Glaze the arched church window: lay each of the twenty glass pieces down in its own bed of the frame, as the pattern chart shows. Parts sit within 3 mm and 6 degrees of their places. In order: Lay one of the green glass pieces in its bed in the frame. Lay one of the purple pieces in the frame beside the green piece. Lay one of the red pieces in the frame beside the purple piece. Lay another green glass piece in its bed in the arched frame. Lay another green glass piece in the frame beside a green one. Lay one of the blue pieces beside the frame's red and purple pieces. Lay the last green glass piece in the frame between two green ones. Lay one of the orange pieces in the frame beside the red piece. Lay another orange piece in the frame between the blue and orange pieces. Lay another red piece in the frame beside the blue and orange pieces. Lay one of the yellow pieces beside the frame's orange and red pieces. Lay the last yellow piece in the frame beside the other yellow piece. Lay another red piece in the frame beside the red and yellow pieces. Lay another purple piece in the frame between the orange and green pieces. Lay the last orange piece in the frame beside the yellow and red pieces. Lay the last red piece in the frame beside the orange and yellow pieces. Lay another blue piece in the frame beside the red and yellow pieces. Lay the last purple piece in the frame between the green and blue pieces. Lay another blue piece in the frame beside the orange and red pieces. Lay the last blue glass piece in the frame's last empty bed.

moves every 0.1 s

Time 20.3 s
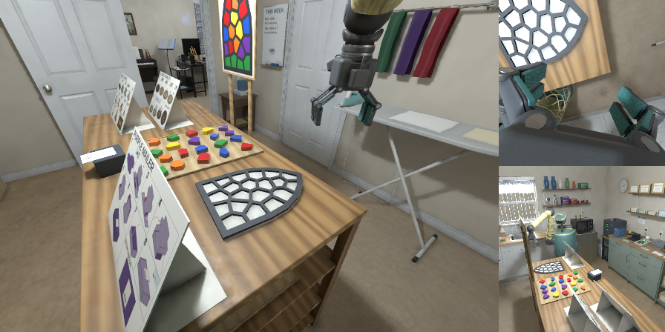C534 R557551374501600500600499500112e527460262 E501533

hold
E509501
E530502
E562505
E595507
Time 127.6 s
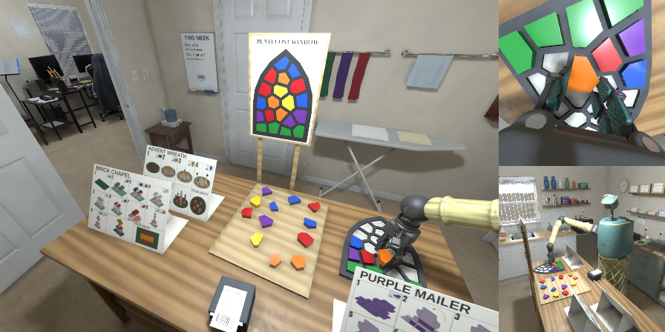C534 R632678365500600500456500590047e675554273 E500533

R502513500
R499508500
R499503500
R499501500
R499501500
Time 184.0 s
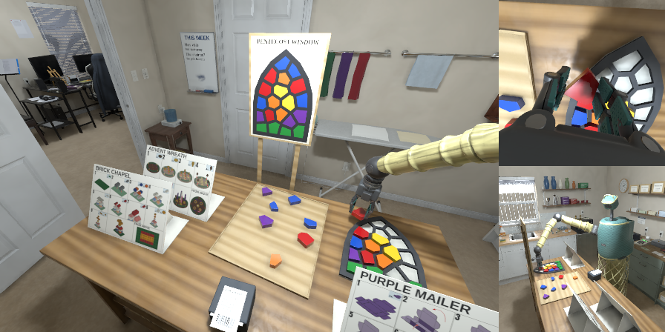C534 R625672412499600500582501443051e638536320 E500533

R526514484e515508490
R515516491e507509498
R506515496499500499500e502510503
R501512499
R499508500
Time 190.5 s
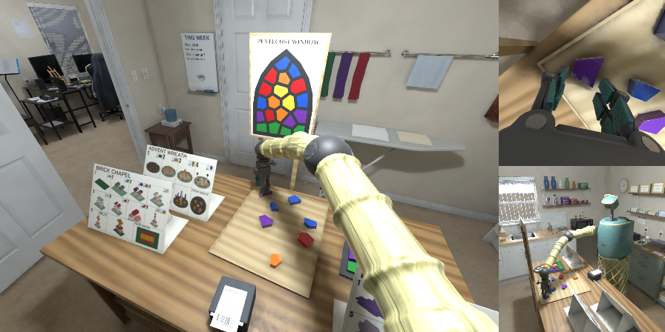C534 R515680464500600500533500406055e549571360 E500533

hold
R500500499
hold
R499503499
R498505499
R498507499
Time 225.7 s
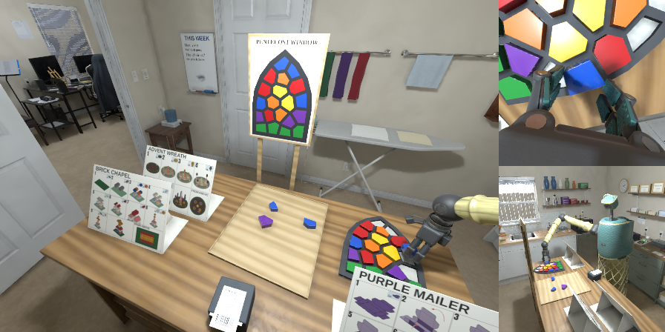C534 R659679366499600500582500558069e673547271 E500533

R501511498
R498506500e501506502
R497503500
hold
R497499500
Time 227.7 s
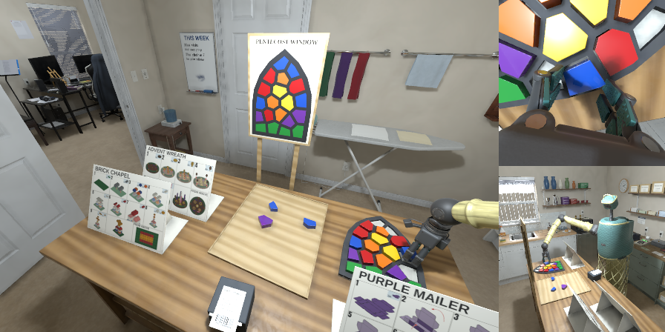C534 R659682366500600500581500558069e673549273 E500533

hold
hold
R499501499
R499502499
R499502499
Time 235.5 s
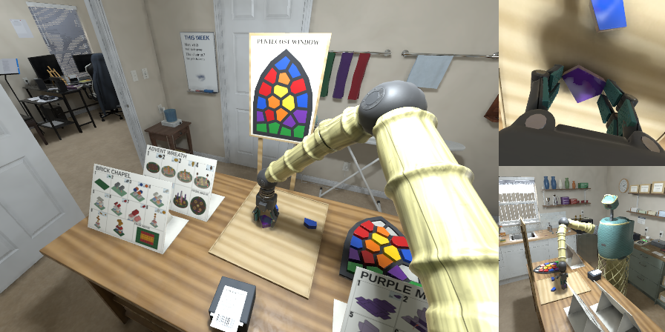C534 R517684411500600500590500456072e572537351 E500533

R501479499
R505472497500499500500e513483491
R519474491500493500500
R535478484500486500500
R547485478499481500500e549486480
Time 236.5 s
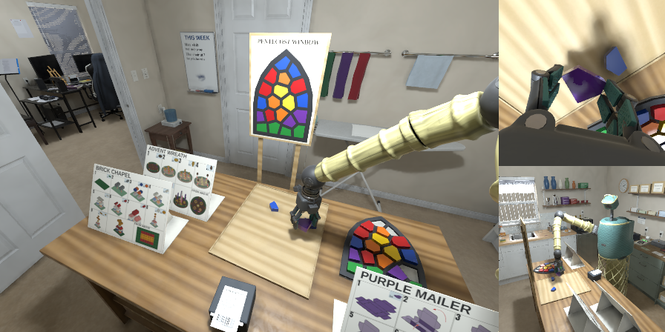C534 R559669393500600500597500524072e614525332 E500533

R555499474500465499500e555508467
R554500475500464500500e554509464
R554499475500464500500e552511461
R554500475499465499500e549513459
R554500475500465499500e547514456
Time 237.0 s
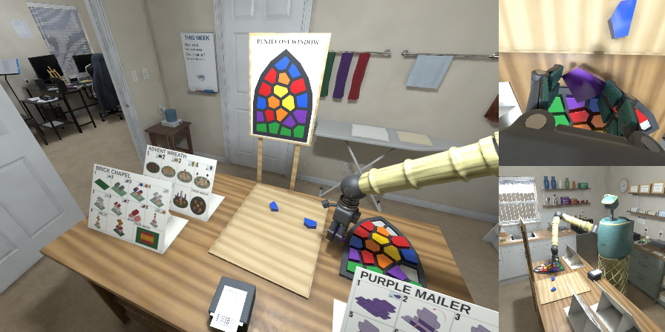C534 R589669379500600500560500580072e644531311 E500533

R554500474500465499500e545516453
R555499475500465499500e542517450
R555499475500467499500e539519448
R555500475500469499500e536521447
R555501475499470499500e533524446
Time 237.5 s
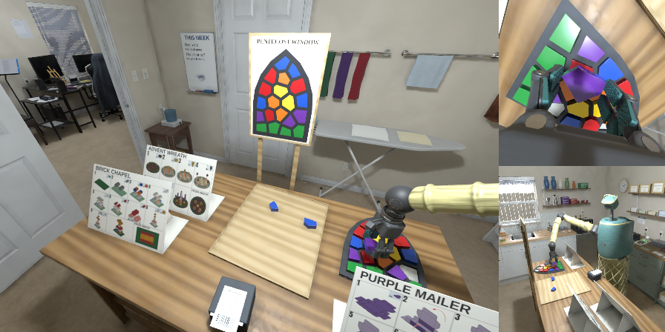C534 R620669366499600501500499600072e668542282 E500533

R555502475499473499500e529527446
R553504476500476499500e525530447
R547506479500482499500e520530453
R541508482500487499500e512519466
R531511487499493499500e503499486
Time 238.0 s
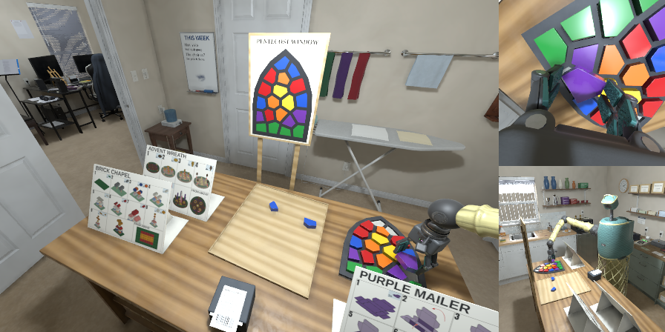C534 R646673354499600501464499593072e680557255 E500533

R520514491499498499500e499494499
R510515496e499500504
R502513498e501507502
R498507499
R497503500
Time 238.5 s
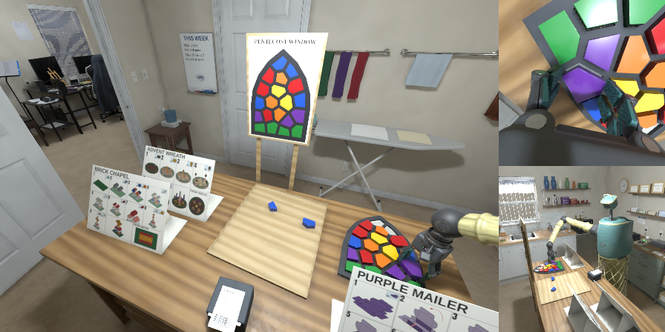C534 R648681352500600500464500593072e678557256 E500533

R498501500
R498500500
R498500500
hold
hold
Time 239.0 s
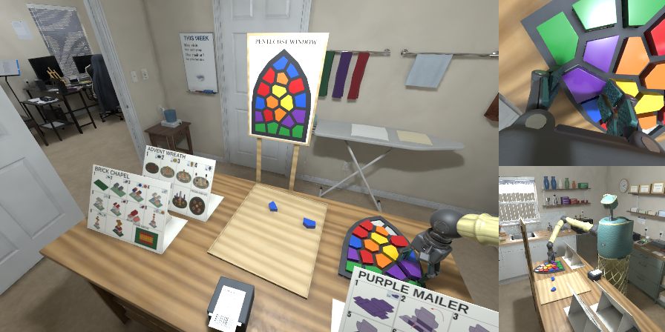C534 R649681352500600500464500593072e679557256 E500533

hold
hold
hold
hold
hold
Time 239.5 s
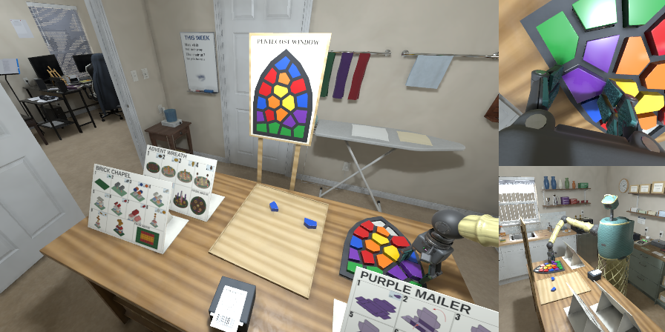C534 R651681352500600500464500593072e681558256 E500533

R500500500
R499499500
hold
hold
R498499499
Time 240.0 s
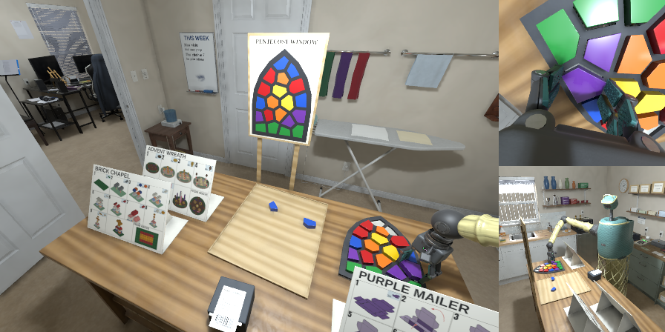C534 R650681352500600500464500593072e679558256 E500533

R499499499
hold
R499500500
R499502500
R500503500
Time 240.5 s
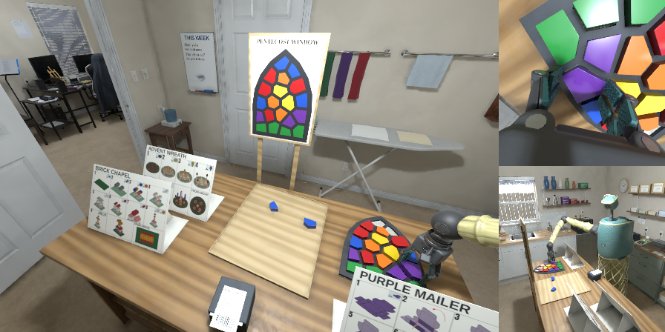C534 R650682352500600500464500593072e681558256 E500533

R500504500
R501504500
R501502500
hold
R499500499
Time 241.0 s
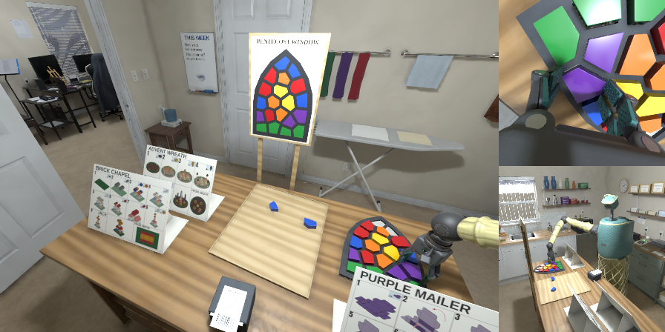C534 R651683352500600500464500593072e681558257 E500533

hold
hold
hold
hold
hold
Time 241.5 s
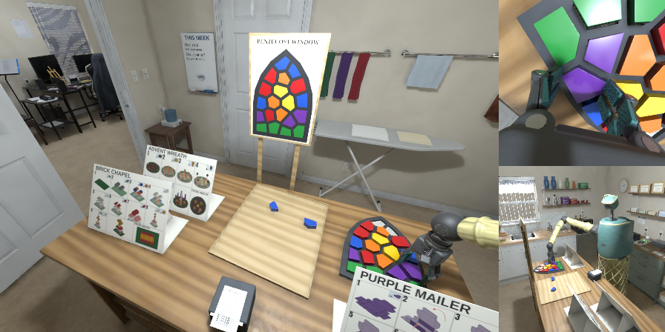C534 R651683352500600500464500593072e681558257 E500533

R499501500500500500510
R499501500500500500506
hold
hold
R499497499
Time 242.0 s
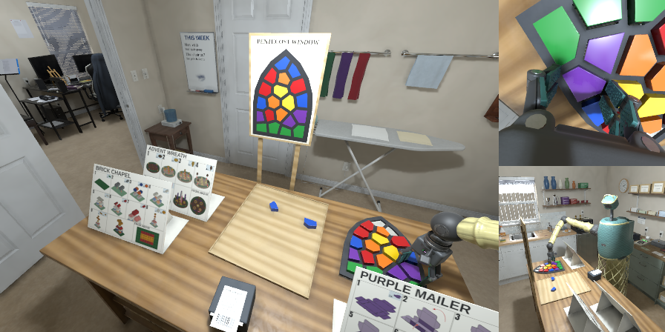C534 R651684352500600500464500593078e681558257 E500533

R499492499
R497486502e500496496
R493481505e499494499
R486480510500499500487e496489508
R476483517500498499500e491484523
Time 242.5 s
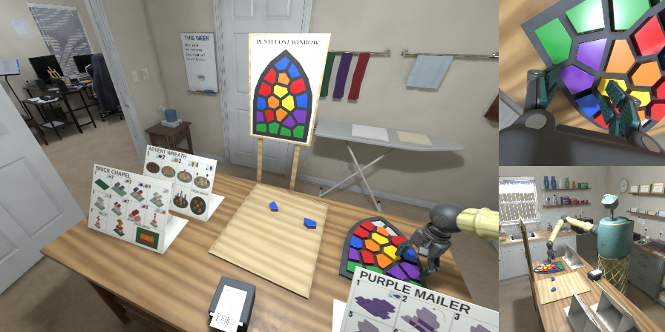C534 R646675356500600500463500593073e680555257 E500533

R466488524500497499500
R459492529500496500500
R456494532500495500500
R453495534500494500500e475484551
R451497535500494501500e473490551
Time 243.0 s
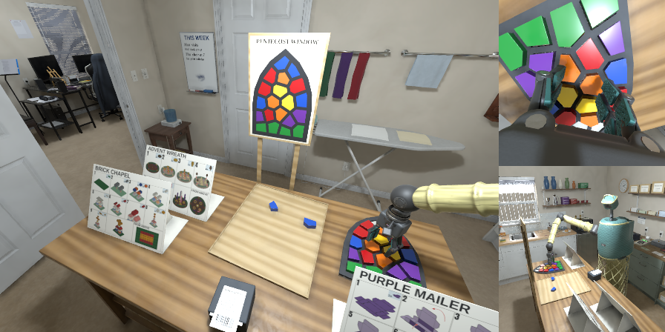C534 R623672372501600499454501589065e668543283 E500533

R452499535501494501500e471491549
R454500536501493501500e469493547
R454500535501493501500e468496545
R453498535501493500500e468499542
R451497536501492500500
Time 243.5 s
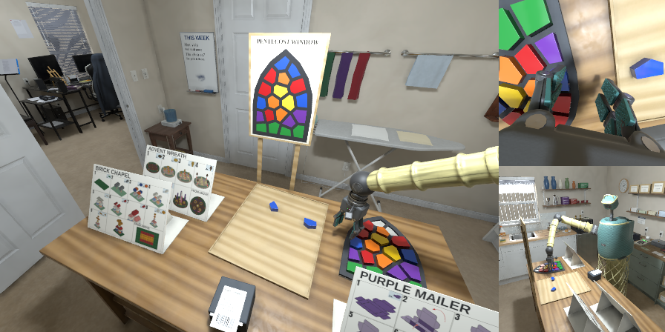C534 R596672391501600499443501582065e650540309 E500533

R452499536501492500500
R453499536501493500500
R453499536501493501500e465506534
R453498536501493501500e466510532
R453499536501493500500e463509531
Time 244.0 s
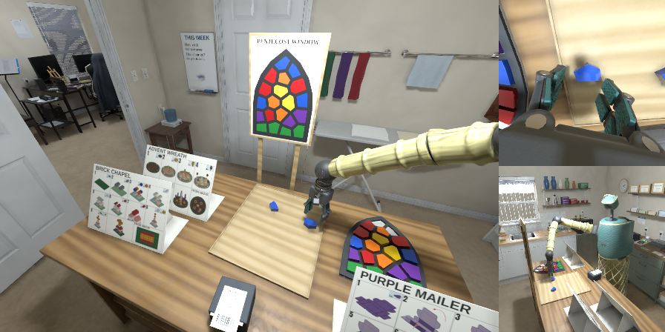C534 R570672410500600499432501574065e629542330 E500533

R453499536501494500500e461510530
R452499536501494500500e461513529
R453500536501494500500
R455502535501495500500
R459505532501496500500
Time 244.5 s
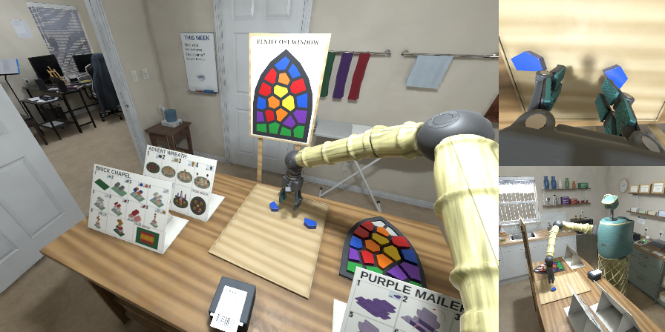C534 R544674429500600499425501566065e606550346 E500533

R463507528501497500500
R471509522e473518514
R480511516
R491512509
R497511504
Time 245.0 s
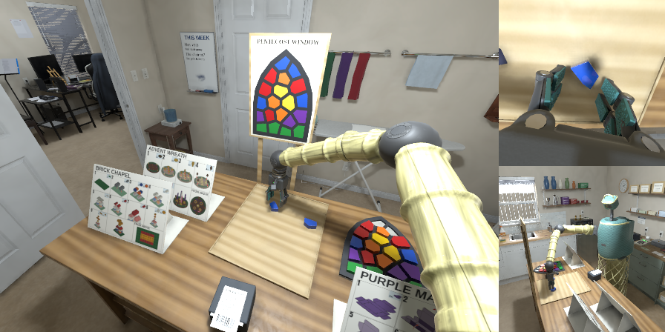C534 R532680438500600499424501564065e592559353 E500533

R499508501
R500504500
hold
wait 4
R499499500
hold
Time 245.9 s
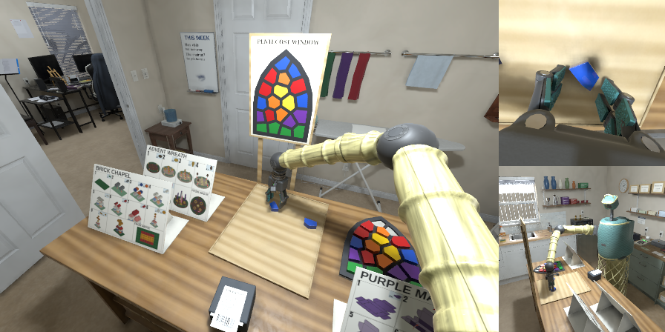C534 R532681438500600500424500564065e591560354 E500533

R499499500
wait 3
R500503499
R500506498
R500509499
R500509500
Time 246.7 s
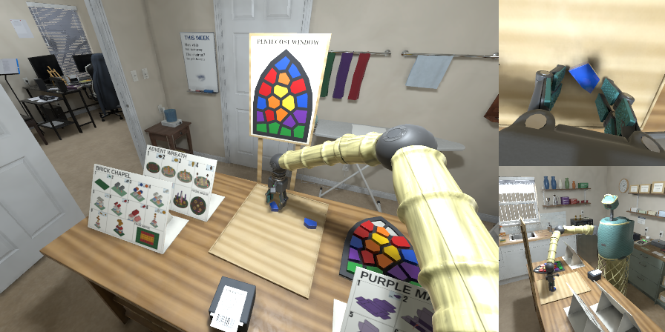C534 R532684438500600500424500564065e591561354 E500533

R500507500
R500504499
hold
hold
R500500500500500500479
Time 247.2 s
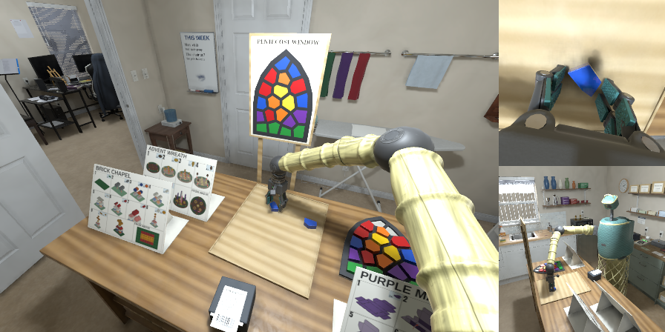C534 R532686438500600500424500564065e591563355 E500533

hold
hold
hold
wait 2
R500494500
R500488500
